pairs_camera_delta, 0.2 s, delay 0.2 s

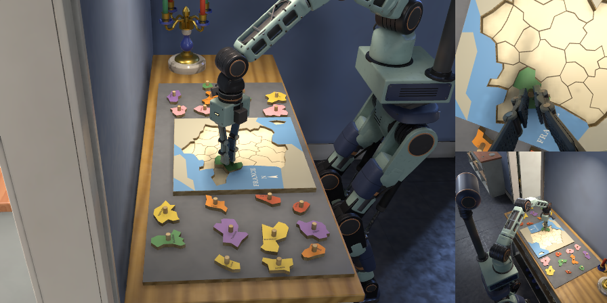R 1 12 1418, -3 83 55, 72 -37 59, 12. Base. Camera 1650, 3 -83 -55

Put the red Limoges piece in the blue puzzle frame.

position x=+0 y=-5 z=-3 grip=+11
